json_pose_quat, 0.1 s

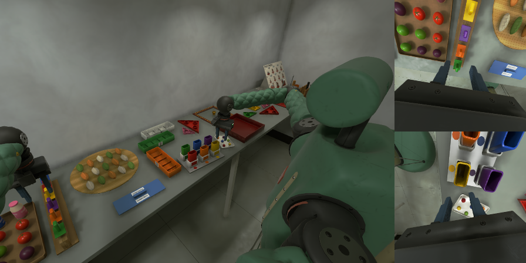R 483 -378 911, 0 0 -100, 100 -7 0, 40. L 869 352 1003, 0 0 -100, -37 -93 0, 46. Base. Camera 227 491 1515, 36 -76 -54, -90 -44 2
{"right": {"position": [0.483, -0.378, 0.911], "rotation": [0.001, 0.732, 0.681, 0.000], "gripper": 0.040}, "left": {"position": [0.869, 0.352, 1.003], "rotation": [0.001, -0.982, 0.190, 0.000], "gripper": 0.046}, "base": [0.000, 0.000, 0.000]}

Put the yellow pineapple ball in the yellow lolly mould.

{"right": {"position": [0.474, -0.406, 0.893], "rotation": [0.000, 0.634, 0.773, -0.004]}, "left": {"position": [0.869, 0.351, 1.003], "rotation": [0.001, -0.982, 0.190, 0.001]}}
